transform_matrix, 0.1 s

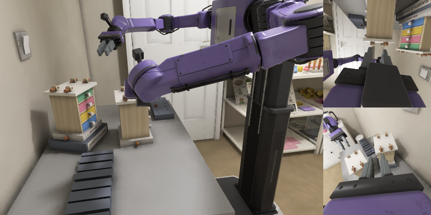R 624 -39 312, 33 83 -45, 93 -38 -2, 21. L 503 258 213, 11 -90 -42, 99 6 12, 30. Base. Camera 520 936 428, -12 -92 -36, -99 14 -3
right matrix: 0.188 0.925 0.329 0.624 0.404 -0.379 0.833 -0.039 0.895 -0.023 -0.445 0.312; gripper: 0.021
left matrix: 0.082 0.991 0.106 0.503 0.431 0.061 -0.900 0.258 -0.899 0.119 -0.422 0.213; gripper: 0.030
base: 0.000 0.000 0.000

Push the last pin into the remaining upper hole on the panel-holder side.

right matrix: 0.188 0.925 0.330 0.624 0.404 -0.379 0.832 -0.039 0.895 -0.023 -0.446 0.312
left matrix: 0.162 0.980 0.114 0.462 0.598 -0.006 -0.802 0.236 -0.785 0.198 -0.587 0.217
